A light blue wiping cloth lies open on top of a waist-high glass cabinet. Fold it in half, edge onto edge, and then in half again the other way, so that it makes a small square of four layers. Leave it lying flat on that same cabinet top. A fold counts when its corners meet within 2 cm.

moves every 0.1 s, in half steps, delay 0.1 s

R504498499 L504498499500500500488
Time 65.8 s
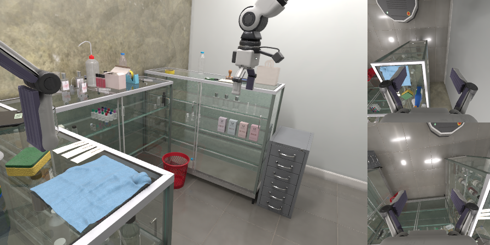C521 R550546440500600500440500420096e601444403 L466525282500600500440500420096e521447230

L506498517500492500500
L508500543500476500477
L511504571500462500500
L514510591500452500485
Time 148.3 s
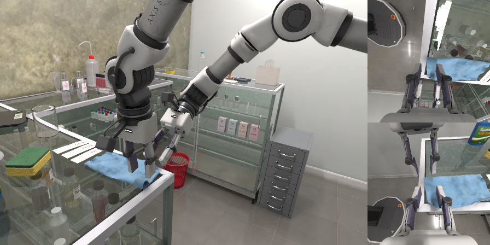C521 R486577382458558430414500552036e562492394 L480576366505599512410500543034e520465325

R506534501506498497500 L506540503493506505500
R504528499504498499500 L506534499
R504524497 L504524499498500502500
R504518497502500500500 L504520499
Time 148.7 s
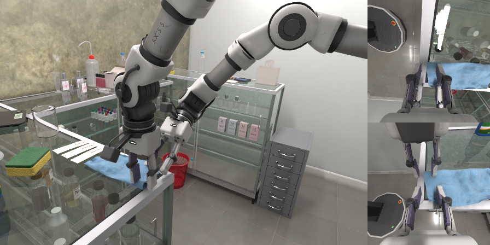C521 R487584382460561431413500550036e561496395 L480584367503600507411500546034e520470329

R504516499502500500488 L502516500498500500488
R498510502 L498508500
R494510503500500498479 L494506503500500500477
R492510503 L491506505
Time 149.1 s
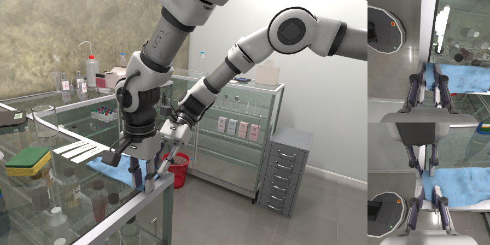C521 R486586382460561432413499550021e561499396 L480587367503600506411500546014e519473330

R493510505499502496493 L489506506500500498495
R491508505500502498494 L489504506500500498494
R491508505 L491506505
R494508503502500498500
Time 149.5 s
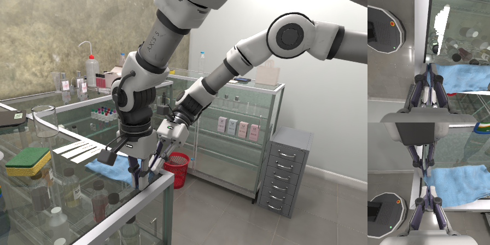C521 R484586384460561431414499550003e561502397 L478587369503600506411500546006e517475330

hold
L500504498500500500490
hold
hold
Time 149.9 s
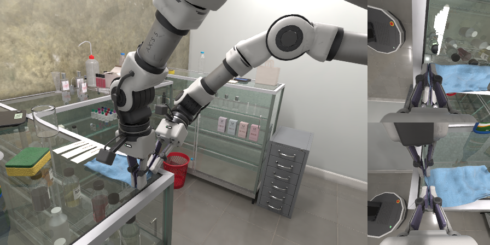C521 R483586384460561432413499550003e561502397 L477587369503600506411500546002e517475330

R502494498500500500500 L500490500502500498500
R502478498496500501500 L500476500504500497500
R504458497494500503500 L502458498506500497500
R510446497493500507500 L505444495508500499500
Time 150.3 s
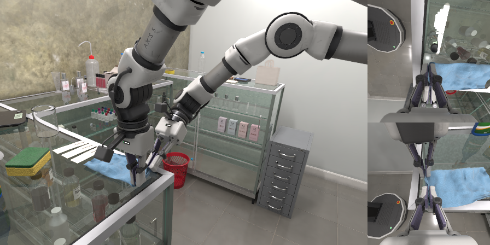C521 R483583384460560431414500550003e561501397 L477584369504600508411500546002e518474329

R513440494493498511500 L509436493510502503500
R515444492494498513500 L511440492509504505500
R513450494495498511500 L509446495507502505500
R513456494495498509500 L509452495503500504500
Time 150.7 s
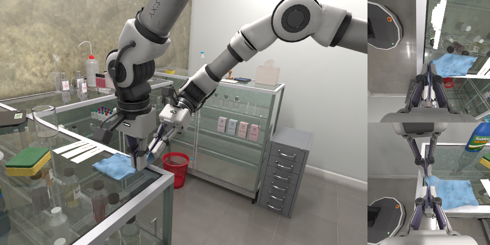C521 R485572383456553428413495550003e563492396 L478572368502599514412495547002e521464325

R511464494497498506500 L508462497
R511474494499500506500 L508472497
L506484497
R504494497
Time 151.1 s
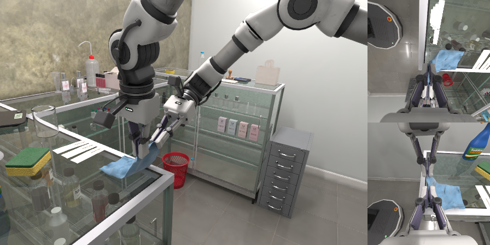C521 R487565382454550427414492550003e564485394 L479564367501599515412494547002e525458323

hold
hold
hold
hold
